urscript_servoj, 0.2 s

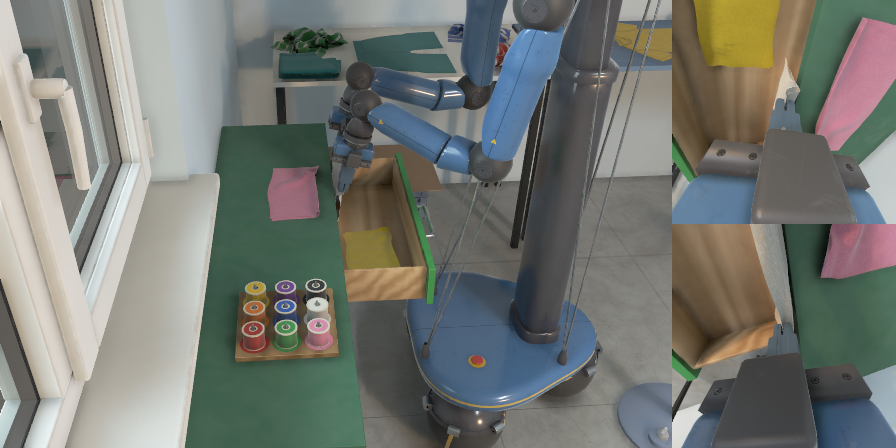R joints -7 -6 115 -2 -95 -83, 443 -177 769, 24 0 -97, 97 0 24, 2. L joints -34 4 104 -8 -96 121, 446 7 770, 24 0 -97, 97 -1 24, 2. Torso joints 618. Base. Camera 565 1553 1682, -5 -83 -55, -100 7 0
servoj([-0.1258, -0.1053, 2.0075, -0.0320, -1.6570, -1.4523]) # right
rq_move(250) # right
servoj([-0.5879, 0.0690, 1.8201, -0.1320, -1.6838, 2.1205]) # left
rq_move(249) # left
set_torso([0.618])
set_base([0.000, 0.000, 0.0000])

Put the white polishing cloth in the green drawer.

servoj([-0.1264, -0.1282, 1.9739, -0.0348, -1.5991, -1.4494]) # right
rq_move(255) # right
servoj([-0.6010, 0.0477, 1.7912, -0.1400, -1.6291, 2.1481]) # left
rq_move(255) # left
set_base([0.000, 0.000, -0.0001])
